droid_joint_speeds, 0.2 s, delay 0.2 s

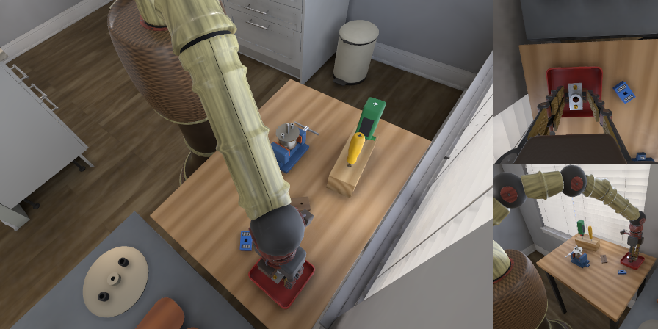R joints 23 62 22 50 0 46 63, 727 -298 44, -1 0 -100, -100 -7 1, 49. Torso joints 365. Camera 840 -403 737, -46 31 -83, 71 70 -13

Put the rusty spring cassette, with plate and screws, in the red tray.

[0.00, 0.04, 0.01, -0.02, 0.00, -0.04, 0.00, 0.70, 0.000]
